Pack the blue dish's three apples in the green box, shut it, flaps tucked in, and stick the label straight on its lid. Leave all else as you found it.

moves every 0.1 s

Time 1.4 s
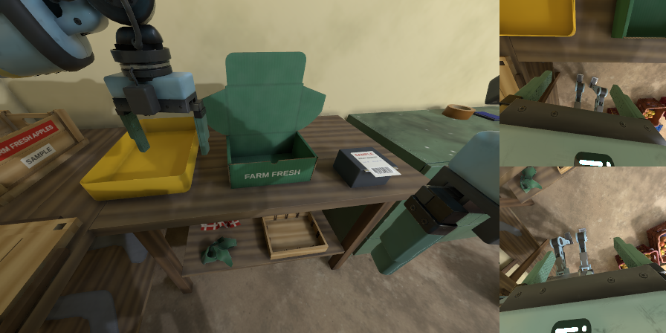C539 R545545265501600501600499492110e619513256 L462545316501600500600499494110e397510281 E505539

hold
R500498500e499504505 L500498500e500503502
R500493499e496509513 L500492499e501507506
R500486499e493509517 L501485499e503505508
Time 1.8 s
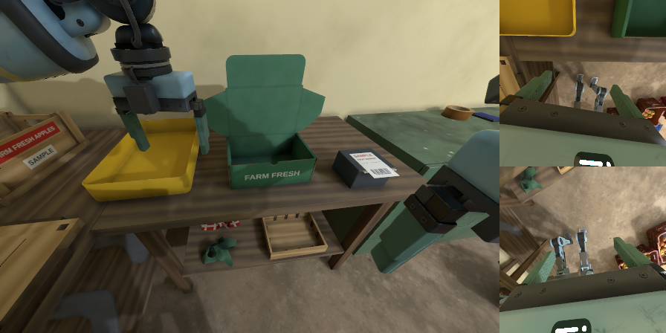C539 R545545265501600501600499492110e618516259 L462545317500600500600499494110e397513283 E505539

R500480500e491504516 L501480499e504499507
R500475500e490499515 L500474500e505494505
R500471500e488494513 L500470500501500500500e507491504
R500474500e492489507 L500474500e506490503
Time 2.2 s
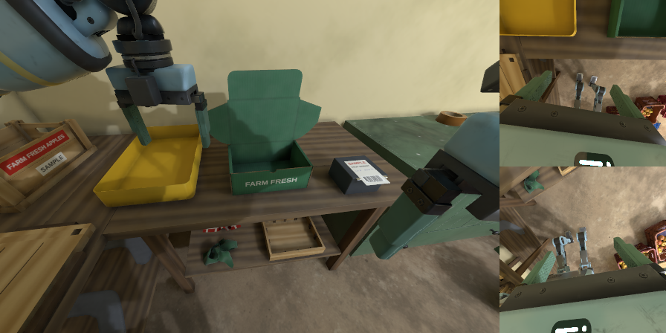C539 R546543267500600501600500493110e614525268 L462543319501600501600499494110e400520288 E505539

R500479500e497484500 L500480500e504489502
R500481500501500500500e499480497 L500480500e503487501
R500479500e500478496 L500478500e503483500
R500478500e500478496 L500478500e502480498
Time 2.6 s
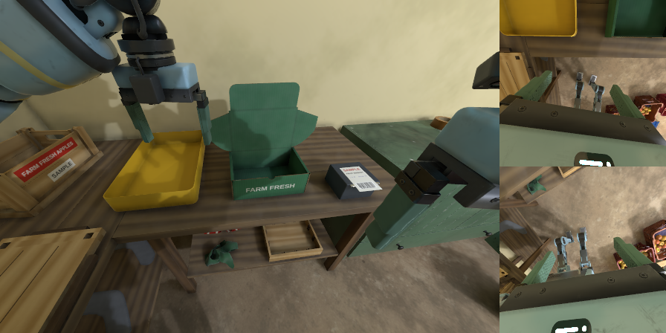C539 R546543270500600502600500493110e614526270 L462543321500600501600500494110e402524290 E505539

R500479500e500478496 L500479500e502479497
R500481500e500480496 L501482500e502481498
R500480500e500480497 L501481500e502481498
R500483501499500500500e501481496 L500483500e501480497
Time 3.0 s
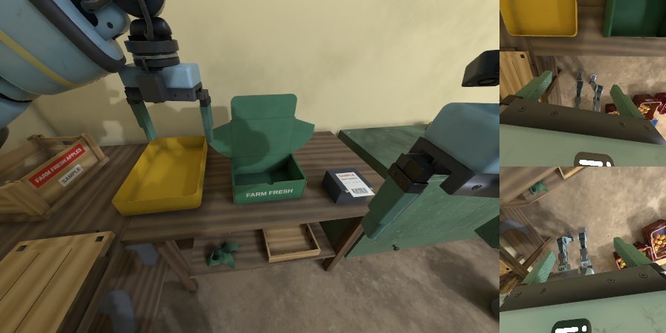C539 R546543273500600502600500493110e614527271 L462544324500600501600500494110e403525292 E505539

R500489501e502485496 L500489501499500500500e499484497
L499497501
L500501501
R501501500
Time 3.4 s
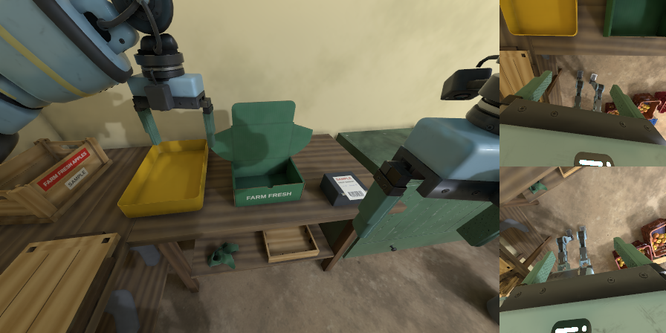C539 R546547275500600501600500493110e615529272 L462547326500600499600500494110e402526293 E505539

hold
hold
hold
B502498504
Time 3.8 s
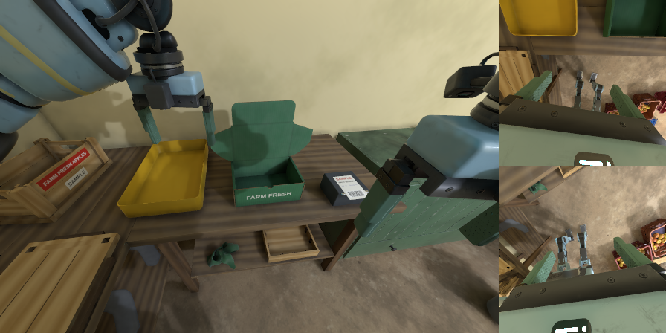C539 R546546275500600501600500493110e615528272 L462547326500600500600500494110e403526293 E505539

B506494511
B510489519
B514484526
B518480534
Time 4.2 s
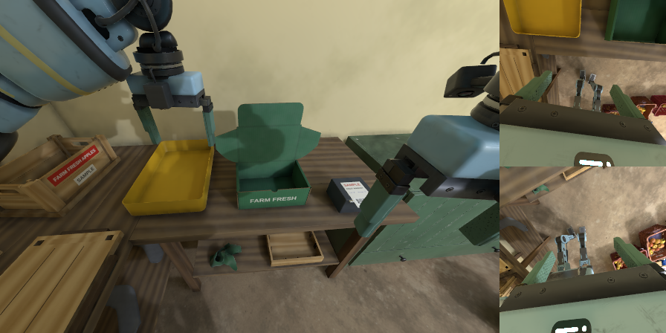C539 R546546275501600501600500493110e615528272 L462547326500600500600500494110e403526293 E505539

B522476541
B526473547
B529470553
B531469557
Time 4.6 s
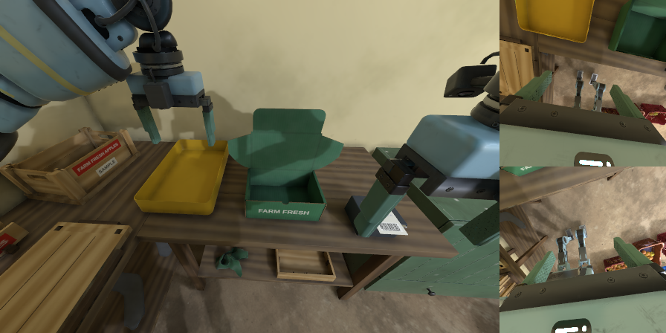C539 R546546275500600501600500493110e614528268 L462547326500600500600500494110e403526294 E505539

B533467559
B534465562
B534465563
B535465564
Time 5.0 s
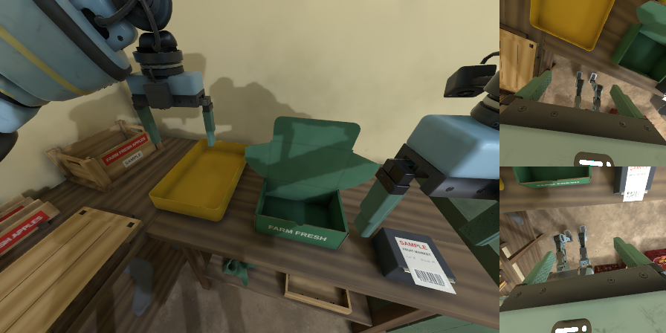C539 R546546275500600501600500493110e614528267 L462547326500600500600500494110e402526294 E505539

B534466562
B533467560
B531468557
B529470552
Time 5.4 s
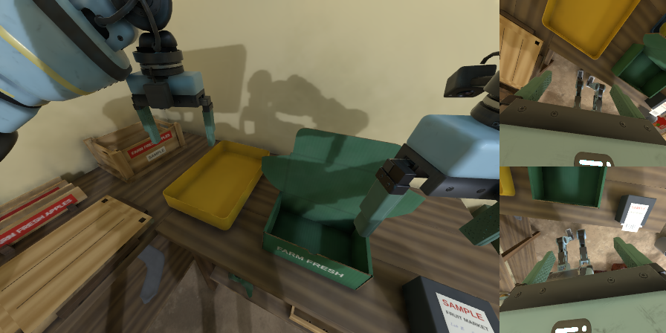C539 R546546275500600501600500493110e614528268 L462547326500600500600500494110e402526294 E505539

B526473547
B523476542
B518480535
B514485527
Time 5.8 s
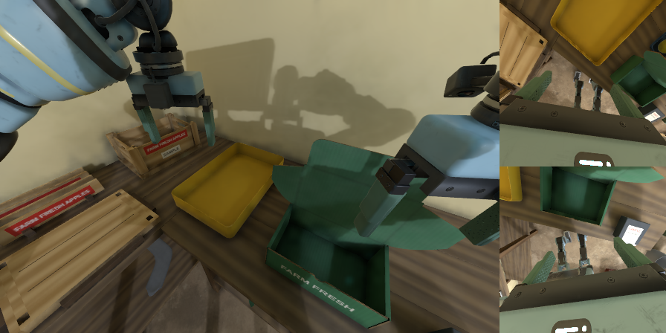C539 R546546275500600501600500493110e614528269 L462547326500600500600500494110e402526293 E505539

B510489520
B506493512
hold
hold
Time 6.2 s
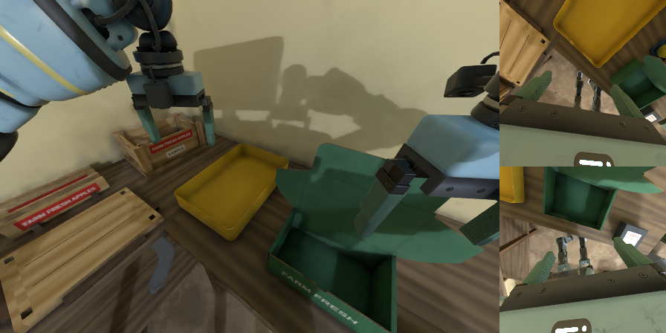C539 R546546275500600501600500493110e614528272 L462547326500600500600500494110e402526293 E505539

hold
hold
hold
hold
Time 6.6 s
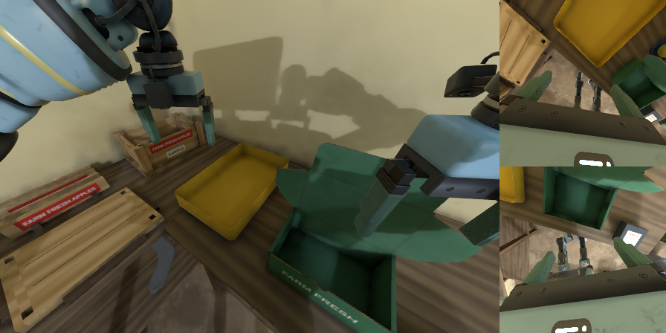C539 R546546275500600501600500493110e615528272 L462547326500600500600500494110e403526293 E505539

E488503
E462511
E433519
E414525
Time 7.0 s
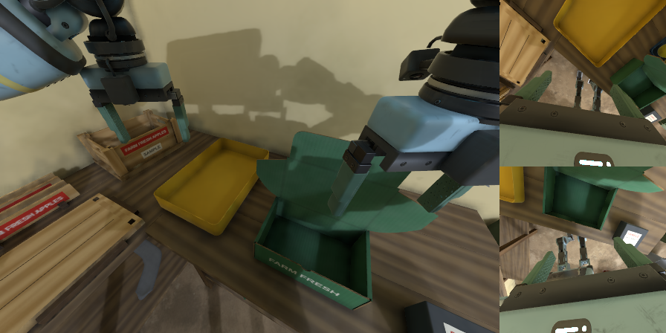C542 R537545282500600501600500510110e605527291 L446545319500600500599500511110e393525276 E495542

E416524
E440517
hold
hold
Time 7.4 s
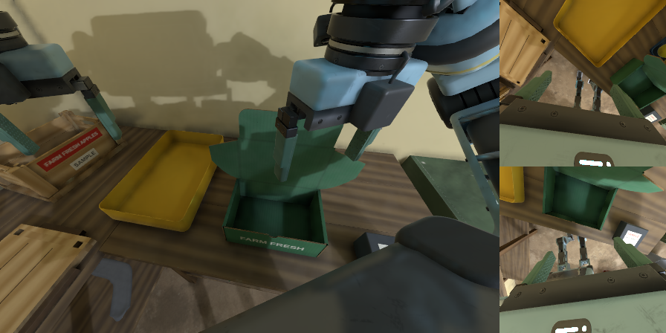C546 R523544291500600501594500534110e586526317 L425544303500600500593500536110e384523249 E480546

hold
hold
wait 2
R499501501494506503469e512497495
R497502502487513507500e527497490
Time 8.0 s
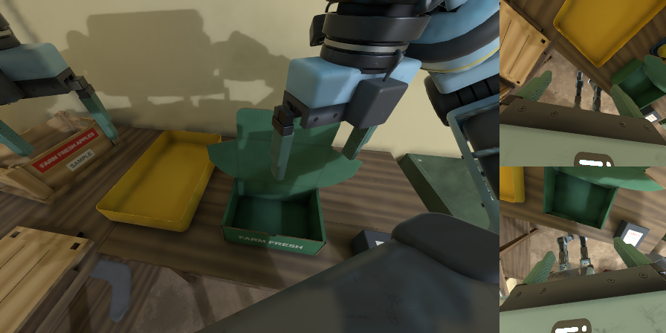C546 R522544291499600497595502532109e588525317 L424544303500600500593500536110e384523248 E480546

R496502504481519510500e533503488
R495501504477521511500e530513490
R494498505475523512500
R493495505474523513500
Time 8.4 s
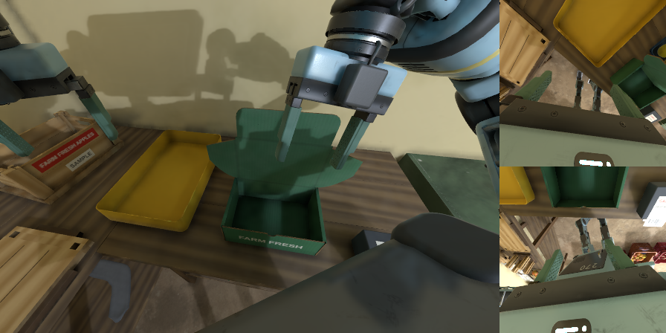C546 R520544293478592469597522498079e601529312 L424544303500600500593500536110e384523248 E480546

R492492507473523513500
R492489508472523513500
R492486510472522514500
R492484513474521514500
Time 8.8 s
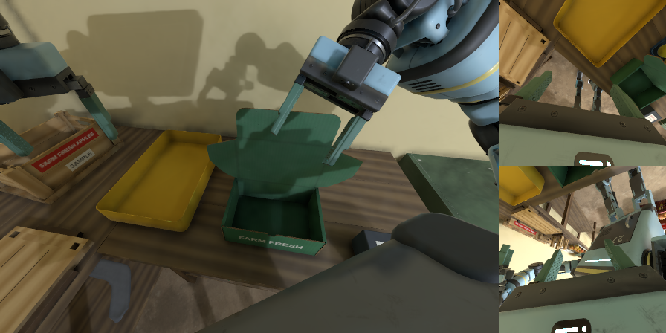C546 R516539296447567447584530454079e611539307 L424544303500600500593500536110e384523248 E480546

R492481516473521514500
R493477520471522515500
R495475526472522515500
R497476529473521515500
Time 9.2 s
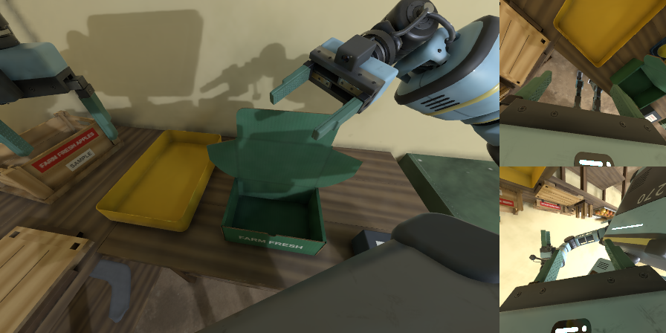C546 R513529305420530448558518420079e620545300 L424544303500600500593500536110e384523248 E480546

R499477532474520515500
R501478536474521514500
R504480542473522513500
R508484547472522513500
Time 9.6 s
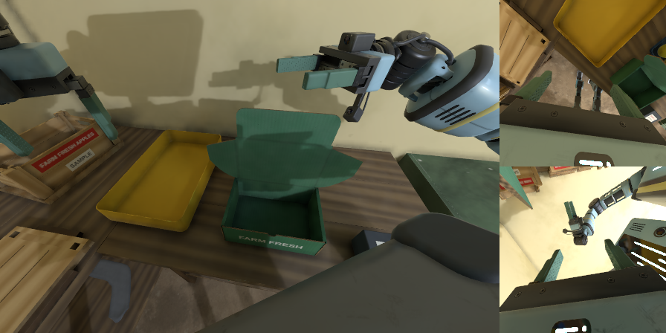C546 R513519321404495472529490405079e626548294 L424544303500600500593500536110e384523248 E480546

R511489550471523513500
R514495552472523511500
R517502553472523509500
R520508555470524509500
